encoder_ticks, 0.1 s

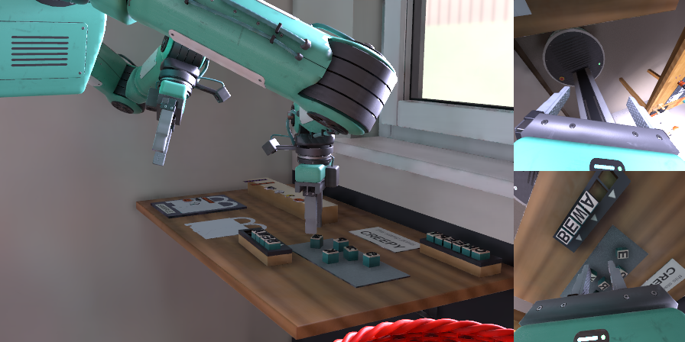R joints 53 43 -80 103 -120 80 -69, 519 -205 66, 1 1 -100, 78 62 1, 34. L joints 54 17 -80 123 80 -90 74, 274 -56 208, -39 -21 -89, -38 -85 37, 110. Torso joints 726. Camera -212 -1104 393, 55 82 -19, 83 -56 -1
2655,2543,1133,3221,686,2953,1266,34,2663,2238,1139,3444,2963,1026,2892,110,726

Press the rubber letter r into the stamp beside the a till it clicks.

2689,2566,1110,3174,723,2918,988,34,2663,2238,1139,3444,2963,1026,2892,110,726
